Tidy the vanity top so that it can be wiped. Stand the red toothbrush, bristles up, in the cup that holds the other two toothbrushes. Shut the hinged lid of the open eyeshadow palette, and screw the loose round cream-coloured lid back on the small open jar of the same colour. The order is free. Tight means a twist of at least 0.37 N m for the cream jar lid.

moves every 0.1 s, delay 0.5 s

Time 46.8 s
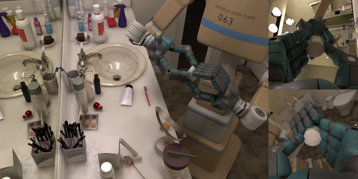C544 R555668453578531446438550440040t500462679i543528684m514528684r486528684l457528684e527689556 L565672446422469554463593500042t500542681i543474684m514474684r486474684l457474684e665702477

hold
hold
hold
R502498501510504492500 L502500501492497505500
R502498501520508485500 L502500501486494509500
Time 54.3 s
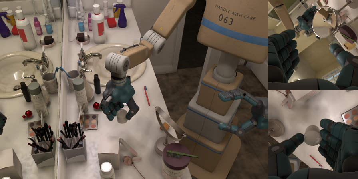C544 R488721437503600499413503550040t500463679i543528684m514528684r486528684l457528684e524675511 L590689414402512514501580440090t500560680i543444684m514444684r486444684l457444684e709694468

R502516500
R502512501
R502509502
R501505502
R501502502
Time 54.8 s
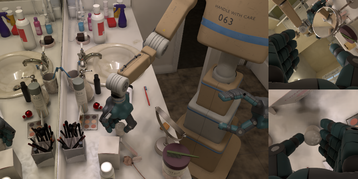C544 R486743437501600501414500550040t500463679i543528684m514528684r486528684l457528684e528676508 L590689414402512514501580439090t500560680i543444684m514444684r486444684l457444684e709694468

hold
hold
hold
hold
L499498502
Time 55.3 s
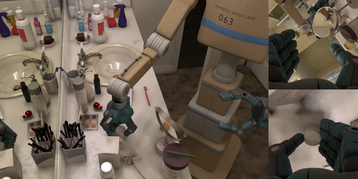C544 R486748437500600500413500550040t500463679i543528684m514528684r486528684l457528684e529676508 L590689414402512514501580439090t500560680i543444684m514444684r486444684l457444684e709694468

L498499502
hold
hold
hold
hold
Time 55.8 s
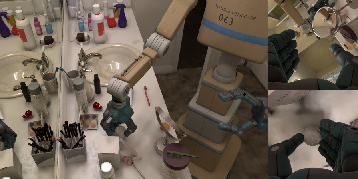C544 R486748437500600500413500550040t500463679i543528684m514528684r486528684l457528684e529676508 L590689414402512514501580440090t500560680i543444684m514444684r486444684l457444684e708694467

hold
L500498502
hold
hold
R501500502t500523493i500489497m500489497r500489497l500489497
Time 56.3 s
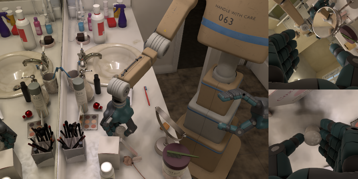C544 R486748437500600500413500550040t500463679i543528684m514528684r486528684l457528684e529676508 L590689415402512514501580440090t500560680i543444684m514444684r486444684l457444684e708694468

R501499502t500508498i500496499m500496499r500496499l500496499
Rt500499500i500501500m500501500r500501500l500501500
Rt500499500i500501500m500501500r500501500l500501500
Rt500499500i500502500m500502500r500502500l500502500
Rt500498500i500502500m500502500r500502500l500502500
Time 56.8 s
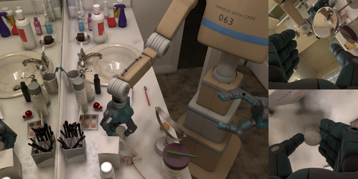C544 R486748437500600500413500550040t500463679i543528684m514528684r486528684l457528684e529676508 L590689415402512514501580440090t500560680i543444684m514444684r486444684l457444684e708694468

Rt500495500i500507500m500507500r500508500l500507500
R501497501t500492501i500509500m500512500r500512500l500509500
R500489501t500493501m500509500r500509500
R499479501t500497501m500504500r500504500
R496470503499502503500t500501500
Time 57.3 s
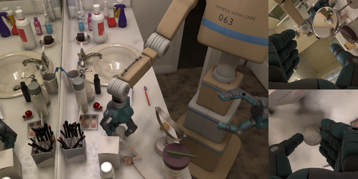C544 R486748437500600500414500550045t500460679i543531684m514531684r486531684l457531684e529677508 L590689415402512514501580440090t500560680i543444684m514444684r486444684l457444684e708694468

R491466504499505506500t500503500
R484471506498512512500
R477478507497519518500
R473484509494522522500
R470485509492522523500
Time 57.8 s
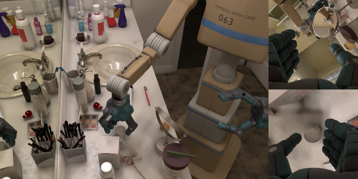C544 R486743437500600500414500551061t500454680i543540684m514540684r486540684l457540684e529677508 L590689415402512514501580440090t500560680i543444684m514444684r486444684l457444684e708694468

R469485509491521523500
R470485508489520523500
R470486508487520523500
R469486509485519523500
R469486509483517523500
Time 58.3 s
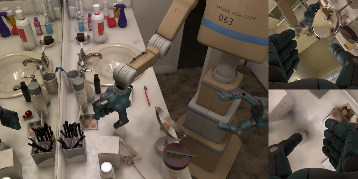C544 R474730440470595497435482574058t500456680i543540684m514540684r486540684l457540684e532681513 L590689415402512514501580440090t500560680i543444684m514444684r486444684l457444684e708694468

R470487509483515523500
R476489507485511519500
R483492505489507514500
R491496503494504508500
hold
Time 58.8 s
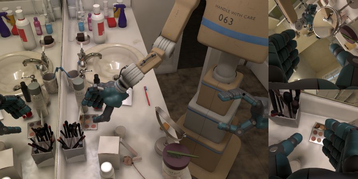C544 R456722444434575495475484595058t500456680i543540684m514540684r486540684l457540684e539688518 L590689415402512514501580440090t500560680i543444684m514444684r486444684l457444684e708694468

hold
hold
hold
hold
R499499502
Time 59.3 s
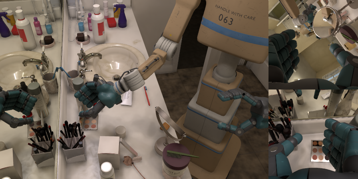C544 R446718446416555493492500600058t500456680i543540684m514540684r486540684l457540684e542691522 L590689415402512514501580440090t500560680i543444684m514444684r486444684l457444684e708694468

R499499503
hold
R500498502
hold
hold
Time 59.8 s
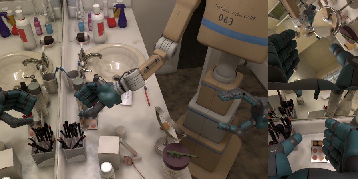C544 R446718446416554493492500600058t500456680i543540684m514540684r486540684l457540684e542691522 L590689415402512514501580440090t500560680i543444684m514444684r486444684l457444684e708694468

R493500501t500505500i500493499m500493499r500493499l500493499
R484502502500501500500t500511500i500488499m500488499r500488499l500488499
R475505503t500512500i500487500m500487500r500487500l500487500
R470507503t500512500i500488500m500488500r500488500l500488500
R471510503499500500500t500512500i500495500m500495500r500495500l500495500
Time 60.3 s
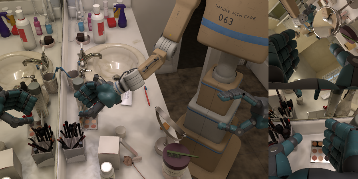C544 R446719447416554493492500600058t500456680i543540684m514540684r486540684l457540684e542691523 L590689415402512514501580440090t500560680i543444684m514444684r486444684l457444684e708694468

R478513502t500506500i500495500m500495500r500495500l500495500
R490517502499500499500t500505500i500496500m500496500r500496500l500496500
R502517502500500498500t500501500i500499500m500499500r500499500l500499500
R515513501500500496500t500509498i500497499m500497499r500497499l500497499
R524508502500500493500t500502500i500499500m500499500r500499500l500499500
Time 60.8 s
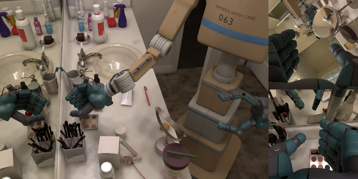C544 R434722447416554494493500600032t500467680i543526684m514526684r486526684l457526684e535687521 L590689415402512514501580440090t500560680i543444684m514444684r486444684l457444684e708694468

R527509502500500492500t500505498i500497499m500497499r500497499l500497499
R526513502501500491500t500512496i500494499m500494499r500494499l500494499
R521516503501500490500t500517494i500492498m500492498r500492498l500492498
R517518504501500488500t500498502i500502501m500502501r500502501l500502501
R514519505501500487500
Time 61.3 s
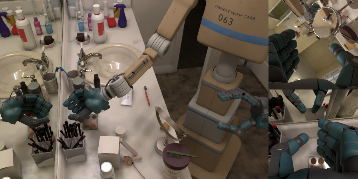C544 R433731447419558494494500600021t500475680i543522683m514522683r486522683l457522683e532685520 L589689415402512514501580439090t500560680i543444684m514444684r486444684l457444684e708694468

R511517505500500489500t500490504
R507514504500500493500
R504511503500500496500
R502508502
R502510502
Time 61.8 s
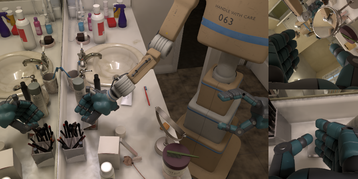C544 R445740449431573496494500600008t500484678i543517683m514517683r486517683l457517683e536688522 L590689415402512514501580440090t500560680i543444684m514444684r486444684l457444684e708694468

R502512502500500499500
R502513502
hold
hold
R502506502t500497500i500503500m500503500r500503500l500504500
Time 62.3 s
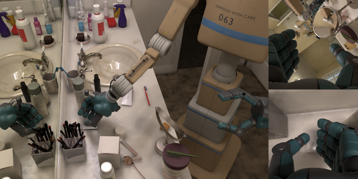C544 R448745450438578496493500600019t500476680i543521683m514521683r486521683l457521683e534687522 L590689415402512514501580439090t500560680i543444684m514444684r486444684l457444684e708694468

R502499503t500491500i500508500m500508500r500508500l500510500
R503487504t500486500i500514500m500514500r500514500l500518500
R507474508t500487500i500513500m500513500r500513500l500520500
R519464518i500508500m500508500r500508500l500511500
R531464529501499500500l500503500
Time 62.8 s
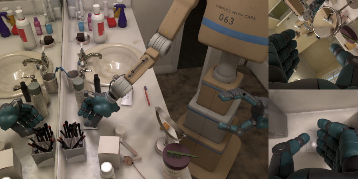C544 R447746449439579497493499600019t500476680i543521683m514521683r486521683l457521683e533686520 L590689415402512514501580440090t500560680i543444684m514444684r486444684l457444684e707694468

R534474531508490500500
R530485527516479500500
R524494523523468500500
R520498520528461500500
R520501519531457500500
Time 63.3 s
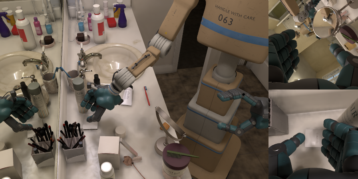C544 R453735455439579496493500600048t500463681i543537683m514537683r486537683l457537683e535689526 L589689415402512514501580440090t500560680i543444684m514444684r486444684l457444684e708694468

R522501520531456500500
R522501521529457501500
R522503521529456501500
R522504521529456501500
R522503520528456501500
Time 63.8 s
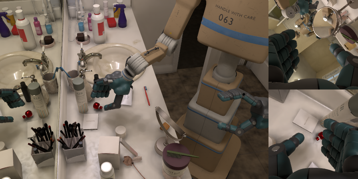C544 R467730467441581494445466576050t500461681i543537683m514537683r486537683l457537683e545697540 L589689415402512514501580440090t500560680i543444684m514444684r486444684l457444684e708694468

R522503521528455501500
R522503521528455502500
R522503520526455502500
R522503521526454502500
R521503521526454503500
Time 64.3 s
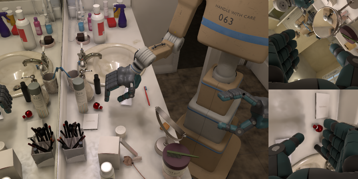C544 R479732478446583491418445487050t500461681i543537683m514537683r486537683l457537683e555700550 L590689415402512514501580440090t500560680i543444684m514444684r486444684l457444684e708694468

R521503520525454503500
R522503520525454503500
R522503521524454504500
R522503521524453504500
R521503521524453504500
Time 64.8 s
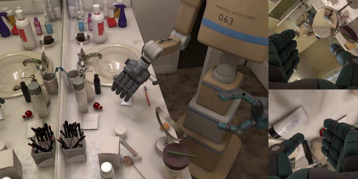C544 R491733489450586488468469410050t500461681i543537683m514537683r486537683l457537683e565702562 L590689415402512514501580440090t500560680i543444684m514444684r486444684l457444684e707694468

R521503520523453504500
R522503520522452504500
R521503520521452505500
R519504519521452506500
R518504517521452506500
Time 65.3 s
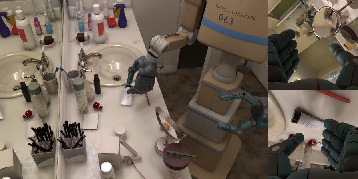C544 R502735500455588486552513416050t500461681i543537683m514537683r486537683l457537683e577701572 L590689415402512514501580440090t500560680i543444684m514444684r486444684l457444684e707694468

R517505516519455505500
R520508519512471503500
R523512522505487501500
R521513520
R515511514
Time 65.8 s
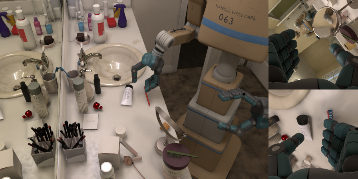C544 R513738510460590484591540498050t500461681i543537683m514537683r486537683l457537683e590697582 L590689415402512514501580440090t500560680i543444684m514444684r486444684l457444684e707694467

R508506507
hold
R500500501500500500500
hold
hold
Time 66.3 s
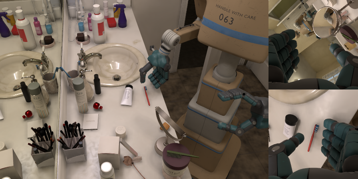C544 R524744520462591483583541537050t500461681i543537683m514537683r486537683l457537683e606691588 L590689415402512514501580439090t500560680i543444684m514444684r486444684l457444684e707694467

Rt500488500i500489500m500489500r500489500l500489500
Ri500480497m500480497r500480497l500480497
Ri500476493m500476493r500476493l500476493
Ri500477492m500477492r500477492l500477492
Ri500479491m500479491r500479491l500479491
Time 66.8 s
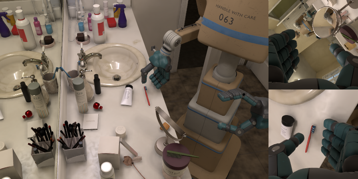C544 R525745521462591483583541537050t500461681i543537683m514537683r486537683l457537683e610689588 L590689415402512514501580440090t500560680i543444684m514444684r486444684l457444684e707695467

Ri500482493m500482493r500482493l500482493
Ri500487495m500487495r500487495l500487495
hold
Rt500499500
Ri500499499m500499499r500499499l500499499
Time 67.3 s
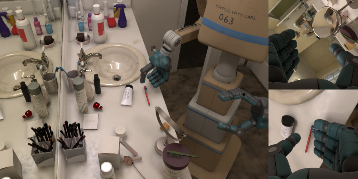C544 R525745521462591483583541537033t500451681i543510677m514510677r486510677l457510677e610689588 L590689415402512514501580440090t500560680i543444684m514444684r486444684l457444684e707694467

hold
hold
R500510502500499500500
R499520503500498500500
R499523503500498500500
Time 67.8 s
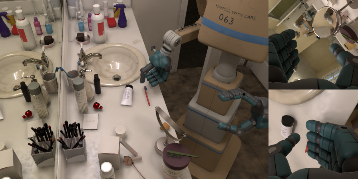C544 R525745521462591483583541537018t500450681i543494671m514494671r486494671l457494671e610689588 L590689415402512514501580440090t500560680i543444684m514444684r486444684l457444684e707694467

R500520502500498500500
R500516502
R500513501
R500510501
R501508501
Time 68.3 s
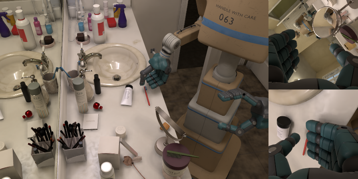C544 R525751521463591483582541539018t500449681i543494670m514494670r486494670l457494670e609689589 L590689415402512514501580440090t500560680i543444684m514444684r486444684l457444684e707694467

R501504501
R501504501500500500500i500501501m500501501r500501501l500501501
R500503501i500502502m500502502r500502502l500502502
hold
Rt500510500i500503503m500503503r500503503l500503503
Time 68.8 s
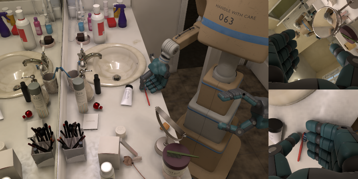C544 R525758521463591482582541540018t500449681i543493670m514493670r486493670l457493670e608689590 L590689415402512514501580440090t500560680i543444684m514444684r486444684l457444684e707694467

Rt500505502i500504503m500504503r500504503l500504503
Rt500505502i500505504m500505504r500505504l500505504
Rt500504502i500506504m500506504r500506504l500506504
Rt500504502i500506504m500506504r500506504l500506504
Rt500504502
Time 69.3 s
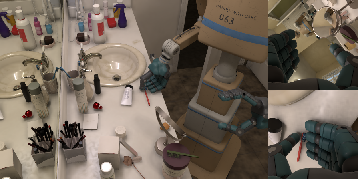C544 R525759522462591482582542540016t500449681i543492669m514492669r486492669l457492669e609689589 L590689415402512514501580440090t500560680i543444684m514444684r486444684l457444684e707695467

Rt500505502
Rt500505501
hold
Ri500504503m500504503r500504503l500504503
Ri500503502m500503502r500503502l500503502
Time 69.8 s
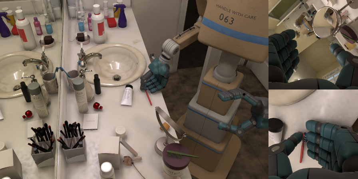C544 R525758521462591482581542540012t500456683i543494670m514494670r486494670l457494670e609689590 L590689415402512514501580440090t500560680i543444684m514444684r486444684l457444684e707695467

hold
Ri500502502m500502502r500502502l500502502
R501504502
R501501502i500501501m500501501r500501501l500501501
R501497502
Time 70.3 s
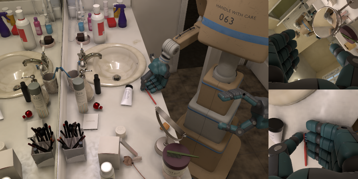C544 R524758521462591481581542540009t500459684i543494670m514494670r486494670l457494670e609689590 L590689415402512514501580440090t500560680i543444684m514444684r486444684l457444684e707695467

R501493501
R501488501i500500499m500500499r500500499
R500484501i500498499m500498499r500498499l500498499
R500483501t500502500i500498498m500498498r500498498l500498498
R500488501i500499499m500499499r500499499l500499499
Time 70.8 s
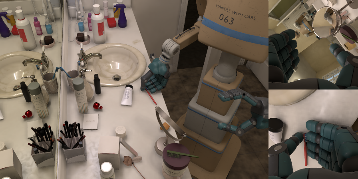C544 R525758521462591482582542540009t500459684i543494671m514494671r486494671l457494671e609689590 L590689415402512514501580440090t500560680i543444684m514444684r486444684l457444684e707695467

hold
hold
hold
hold
hold
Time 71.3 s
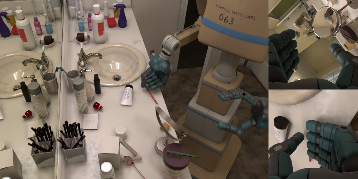C544 R525752522463591482582542540007t500461684i543493670m514493670r486493670l457493670e609689590 L590689415402512514501580440090t500560680i543444684m514444684r486444684l457444684e707694467

hold
hold
Rt500496498
hold
Rt500496498
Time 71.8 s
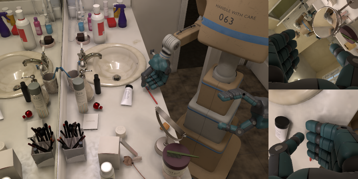C544 R525751522463591482582541540006t500461684i543493670m514493670r486493670l457493670e609689590 L590689415402512514501580440090t500560680i543444684m514444684r486444684l457444684e707694467

Rt500496498
Rt500496498
Rt500495498
Rt500494498
Rt500495499
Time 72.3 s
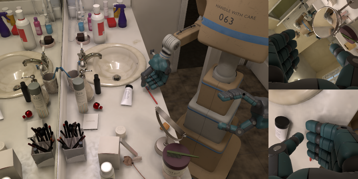C544 R525751522463591482582542540008t500459683i543493670m514493670r486493670l457493670e609689590 L590689415402512514501580440090t500560680i543444684m514444684r486444684l457444684e707694467

hold
hold
hold
R503507501
R507515501499500501500
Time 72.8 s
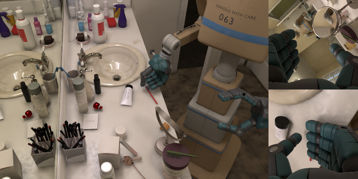C544 R525751522463591482582542540014t500453681i543493670m514493670r486493670l457493670e609689590 L590689415402512514501580440090t500560680i543444684m514444684r486444684l457444684e707694467

R506516501
R504512501
R501510501
R500509501
R500506501i500501501m500501501r500501501l500501501
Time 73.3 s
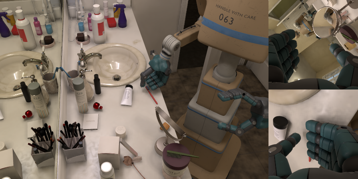C544 R526754522463591482582542540016t500451680i543493670m514493670r486493670l457493670e610689589 L590689415402512514501580440090t500560680i543444684m514444684r486444684l457444684e707694467

Ri500503503m500503503r500503503l500503503
hold
Ri500505504m500505504r500505504l500505504
Rt500509500i500506504m500506504r500506504l500506504
Rt500505502i500507504m500507504r500507504l500507504
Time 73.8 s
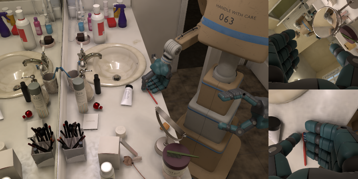C544 R527759521461590481581543540015t500451680i543491668m514491668r486491668l457491668e613688588 L590689415402512514501580440090t500560680i543444684m514444684r486444684l457444684e707694467

R500505502
Rt500505502
Rt500506501
Rt500507501i500504503m500504503r500504503l500504503
Rt500508501i500503503m500503503r500503503l500503503
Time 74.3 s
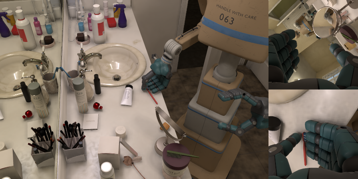C544 R527759521461590481581543540013t500454680i543492669m514492669r486492669l457492669e614688588 L590689415402512514501580440090t500560680i543444684m514444684r486444684l457444684e707695467

Rt500507500
Rt500508500i500502502m500502502r500502502l500502502
Rt500508500i500501502m500501502r500501502l500501502
hold
hold
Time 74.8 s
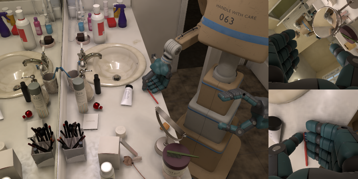C544 R527758521461590481581544540008t500460683i543494670m514494670r486494670l457494670e613688588 L590689415402512514501580440090t500560680i543444684m514444684r486444684l457444684e707695467

Rt500508499
Ri500502501m500502501r500502501l500502501
R501507502500500500500
R501506502499500501500
R501506502i500502501m500502501r500502501l500502501
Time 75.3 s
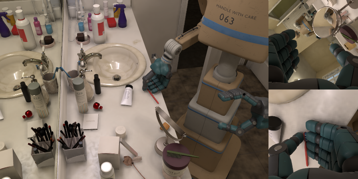C544 R527758521461590481581544539006t500461684i543493670m514493670r486493670l457493670e614688588 L590689415402512514501580440090t500560680i543444684m514444684r486444684l457444684e707695467

Ri500503501m500503501r500503501l500503501
hold
hold
Ri500503502l500503502
Ri500502502m500502502r500502502l500502502
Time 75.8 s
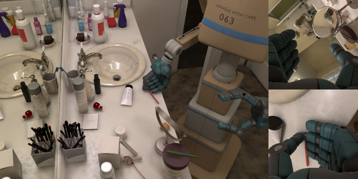C544 R527758521459589480580546539006t500461684i543493670m514493670r486493670l457493670e615687587 L590689415402512514501580440090t500560680i543444684m514444684r486444684l457444684e707695467

R501505502i500500502m500500502r500500502l500500502
R500503501501500497500i500499501m500499501r500499501l500499501
R499500501502500496500i500499501m500499501r500499501l500499501
R499499501
R499498501
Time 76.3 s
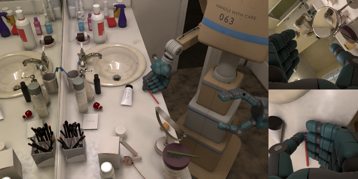C544 R527758521458589480580546539006t500462684i543494669m514494669r486494669l457494669e616687587 L590689415402512514501580440090t500560680i543444684m514444684r486444684l457444684e707695467

R500497501i500498499m500498499r500498499l500498499
R500496501i500498498m500498498r500498498l500498498
R500494501
R500492501i500499498m500499498r500499498l500499498
R499490501
